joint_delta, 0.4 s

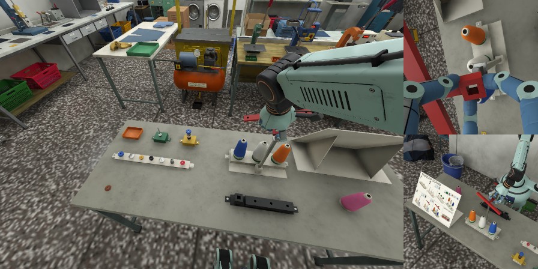R joints -17 -3 111 -34 54 -101, 437 22 1106, 33 -33 -88, -63 62 -47, 25, tips 0 -23 146, 20 11 145, -14 7 145. Torso joints 239. Base. Camera 51 222 1483, 65 10 -76, 15 -99 0

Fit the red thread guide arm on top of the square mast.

R499501517469493547484t500526486i472482481m526482480 B500500500
